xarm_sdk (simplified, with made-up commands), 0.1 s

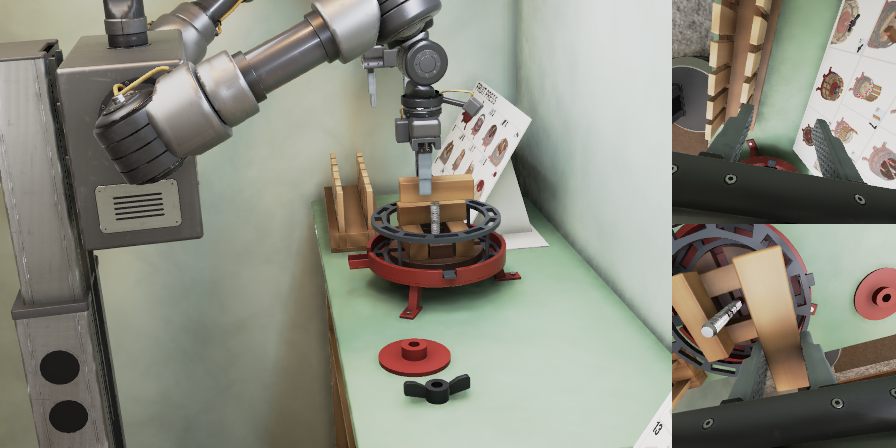R 507 -36 218, -1 0 -100, -15 -99 1, 33. L 552 402 271, 0 0 -100, 100 -8 0, 60. Base. Camera 141 -1444 676, 14 93 -34, 98 -17 -6
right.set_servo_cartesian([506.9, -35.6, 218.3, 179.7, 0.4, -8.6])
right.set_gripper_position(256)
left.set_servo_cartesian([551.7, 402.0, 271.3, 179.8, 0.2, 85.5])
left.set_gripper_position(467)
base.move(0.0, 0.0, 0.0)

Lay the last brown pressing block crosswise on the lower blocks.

right.set_servo_cartesian([516.9, -13.4, 203.8, 179.9, -0.2, -5.2])
right.set_gripper_position(9)
left.set_servo_cartesian([551.6, 401.3, 271.6, 179.8, 0.2, 85.5])
base.move(0.0, 0.1, 0.0)
